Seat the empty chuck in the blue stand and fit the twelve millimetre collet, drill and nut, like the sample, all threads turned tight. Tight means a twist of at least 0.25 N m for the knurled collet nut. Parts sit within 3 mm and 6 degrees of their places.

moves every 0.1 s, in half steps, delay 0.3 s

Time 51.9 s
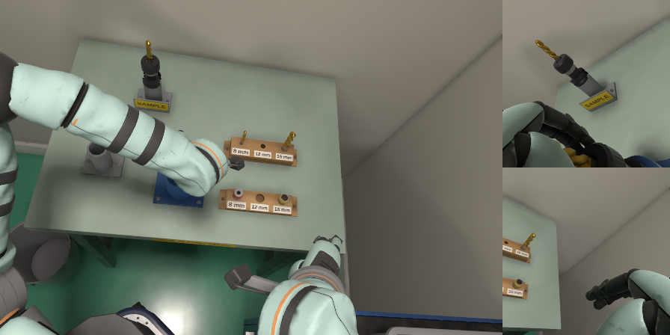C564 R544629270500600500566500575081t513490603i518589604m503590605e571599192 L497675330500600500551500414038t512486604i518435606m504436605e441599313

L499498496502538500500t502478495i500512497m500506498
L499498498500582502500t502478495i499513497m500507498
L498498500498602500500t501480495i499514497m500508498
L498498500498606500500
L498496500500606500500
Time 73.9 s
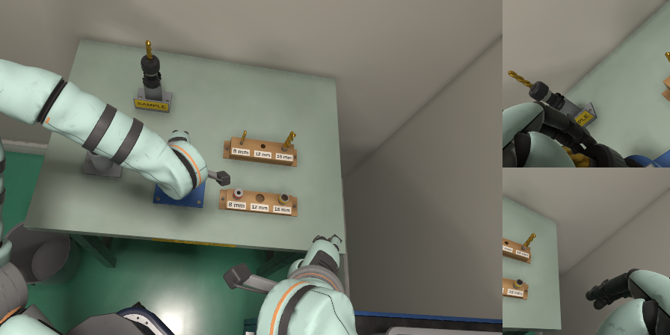C564 R543629270500600500566500575081t513490603i518589604m503590605e571599192 L497676330500600500513500401035t513484604i518437606m503437605e430605318

L498496500500552500500
L499496498500534500500
L499496498500522498500t498478494m501508498
L499496498500518498500
L499496498500518500500
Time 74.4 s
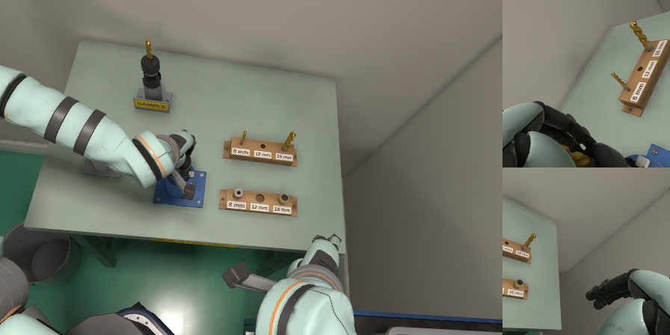C564 R543628270500600500566500575081t513490603i518589604m503590605e571599192 L496676330499600501455500411034t516485604i518437605m503438605e413615323

L499496498500518500500e490502498
L499496498498522500500
L499496498498536500500
L499496498500542500500
L498496500500532500500
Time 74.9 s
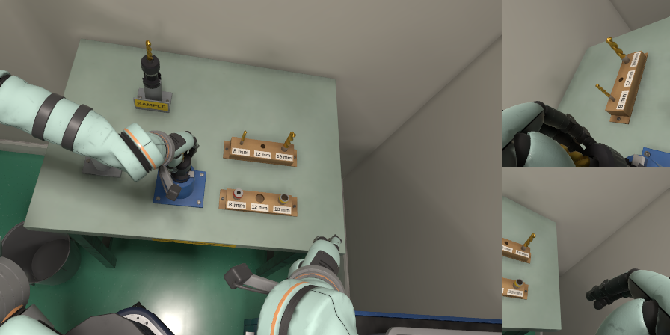C564 R543629270500600500566500575081t513490603i518589604m503590605e571599192 L497676330500600501441501420034t515485604i518437605m503438605e410617323

L498496500500522500500
L499496498500518500500
L499496498500516500500
L499496498500518500500t497478494
L499496498500524500500
